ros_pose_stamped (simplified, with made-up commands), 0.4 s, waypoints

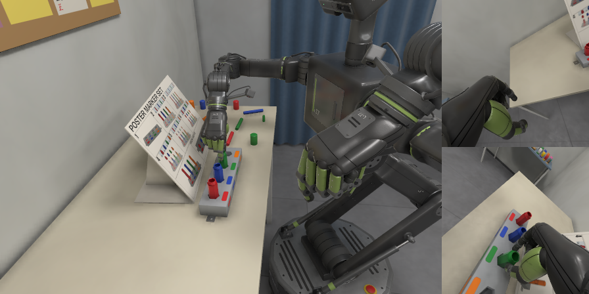R 424 -30 93, -1 -1 -100, 39 92 -2, 17, tips 15 24 124, 15 66 126, 7 45 62, -10 42 56, -22 42 51. L 343 434 301, 0 -1 -100, -100 9 0, 26, tips 16 -18 124, 15 -76 125, 6 -44 74, -10 -40 66, -22 -39 60. Base. Camera 544 728 599, -13 -84 -53, -98 20 -8
right_pose: {position: {x: 0.4243, y: -0.0295, z: 0.0928}, orientation: {x: -0.198, y: -0.980, z: 0.007, w: 0.004}}
right_gripper: {position: 0.0166}
right_thumb: {thumb_x: 0.0146, thumb_y: 0.0239, thumb_z: 0.1244}
right_index: {index_x: 0.0148, index_y: 0.0661, index_z: 0.1258}
right_middle: {middle_x: 0.0067, middle_y: 0.0451, middle_z: 0.0623}
right_ring: {ring_x: -0.0102, ring_y: 0.0415, ring_z: 0.0561}
right_little: {little_x: -0.0220, little_y: 0.0420, little_z: 0.0508}
left_pose: {position: {x: 0.3434, y: 0.4337, z: 0.3006}, orientation: {x: 0.676, y: -0.737, z: 0.002, w: 0.004}}
left_gripper: {position: 0.0264}
left_thumb: {thumb_x: 0.0156, thumb_y: -0.0181, thumb_z: 0.1242}
left_index: {index_x: 0.0149, index_y: -0.0755, index_z: 0.1254}
left_middle: {middle_x: 0.0063, middle_y: -0.0435, middle_z: 0.0738}
left_ring: {ring_x: -0.0100, ring_y: -0.0403, ring_z: 0.0658}
left_little: {little_x: -0.0216, little_y: -0.0388, little_z: 0.0599}
base: {forward: 0.0000, left: 0.0000, turn_left: 0.000}

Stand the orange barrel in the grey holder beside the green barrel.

right_pose: {position: {x: 0.3745, y: -0.0287, z: 0.1309}, orientation: {x: -0.277, y: -0.961, z: 0.005, w: 0.002}}
right_gripper: {position: 0.0270}
right_thumb: {thumb_x: 0.0151, thumb_y: 0.0184, thumb_z: 0.1244}
right_index: {index_x: 0.0148, index_y: 0.0751, index_z: 0.1258}
right_middle: {middle_x: 0.0067, middle_y: 0.0447, middle_z: 0.0702}
right_ring: {ring_x: -0.0101, ring_y: 0.0399, ring_z: 0.0637}
right_little: {little_x: -0.0212, little_y: 0.0390, little_z: 0.0569}
left_pose: {position: {x: 0.3433, y: 0.4343, z: 0.3005}, orientation: {x: 0.676, y: -0.737, z: 0.002, w: 0.004}}
left_thumb: {thumb_x: 0.0154, thumb_y: -0.0180, thumb_z: 0.1242}
left_index: {index_x: 0.0150, index_y: -0.0759, index_z: 0.1256}
left_middle: {middle_x: 0.0063, middle_y: -0.0436, middle_z: 0.0740}
left_ring: {ring_x: -0.0101, ring_y: -0.0402, ring_z: 0.0653}
left_little: {little_x: -0.0214, little_y: -0.0387, little_z: 0.0599}
base: {forward: 0.0001, left: 0.0000, turn_left: 0.000}
